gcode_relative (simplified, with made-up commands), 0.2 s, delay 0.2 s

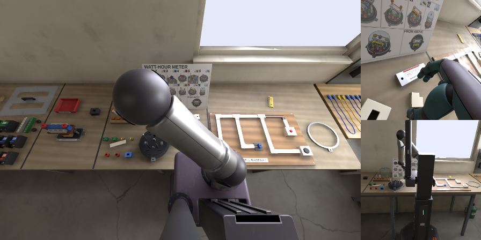R 379 157 944, 0 -1 -100, 60 -80 1, 63, tips 15 7 125, 24 86 126, 6 86 125, -10 40 66, -21 39 59. Base. Head 0 63. Camera 4 156 1658, 45 0 -89, 0 -100 0

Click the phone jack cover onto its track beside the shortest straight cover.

G91 G1 X-0.8 Y16.3 Z-20.1 A0.0 B0.0 C1.4 S63.5
